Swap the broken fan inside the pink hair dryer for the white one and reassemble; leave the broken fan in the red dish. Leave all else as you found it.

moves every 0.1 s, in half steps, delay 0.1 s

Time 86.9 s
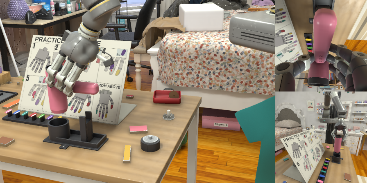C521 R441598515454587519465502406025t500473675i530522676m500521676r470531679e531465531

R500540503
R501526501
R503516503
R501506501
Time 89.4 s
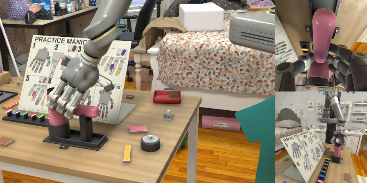C521 R441614516454587518466502406025t500473675i530522676m500521676r470531678e526474529

R500508500
R500508500
R501508501
R501508501
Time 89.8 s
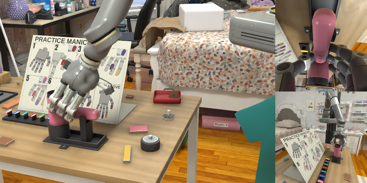C521 R441616516454587519466502406025t500473675i530522676m500521676r470531678e525476529

R500508500
R500506500
hold
R501502501
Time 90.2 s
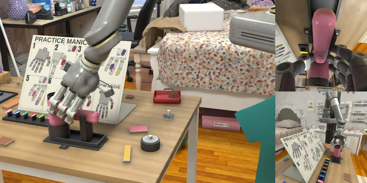C521 R440618516453587519466502406025t500473675i530522676m500521676r470531678e524477528

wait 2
Rt500514496i500497499m500496499r500491498
Rt500499503i500516505m500511504r500511504
Rt500469509i500553506m500534508r500546503
R500502500t500442503i500582493m500555505r500577488
